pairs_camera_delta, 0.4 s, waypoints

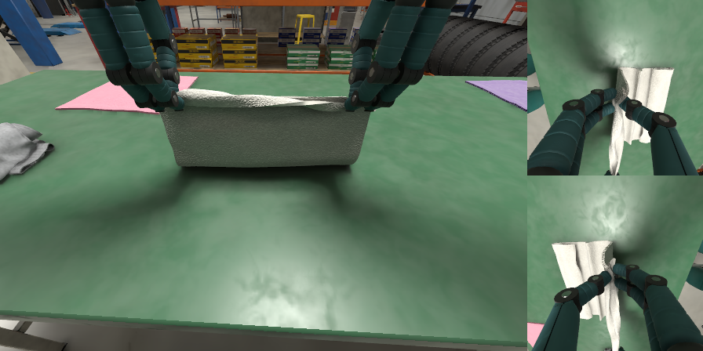R 112 -91 230, -5 67 74, 2 74 -67, 2, tips 0 -13 146, 12 5 147, -12 6 147. L -110 -91 230, 5 67 74, 1 -74 67, 1, tips 0 12 145, 12 -5 147, -12 -7 146. Base. Head 0 43. Camera 1038, 0 -73 -68

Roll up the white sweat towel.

R: position x=+0 y=-57 z=+2 rotation rx=+0.6 ry=+1.2 rz=-1.0 grip=-2 thumb thumb_x=+0 thumb_y=+26 thumb_z=-14 index index_x=+0 index_y=-19 index_z=-10 middle middle_x=+0 middle_y=-20 middle_z=-11 | L: position x=+0 y=-57 z=+2 rotation rx=+1.0 ry=-0.8 rz=+0.9 grip=-1 thumb thumb_x=+0 thumb_y=-23 thumb_z=-12 index index_x=+0 index_y=+19 index_z=-10 middle middle_x=+0 middle_y=+18 middle_z=-9 | base forward=+1 left=+0 turn_left=+0.0
